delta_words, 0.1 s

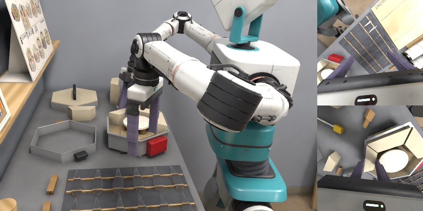R -106 528 1144, -20 97 -16, 64 0 -77, 39. L -13 417 717, 0 100 0, -36 0 -93, 128. Base. Camera 1493, 3 40 92, 100 -7 0

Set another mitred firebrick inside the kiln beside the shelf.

R right 0 tipaway 0 open 15 B500500500
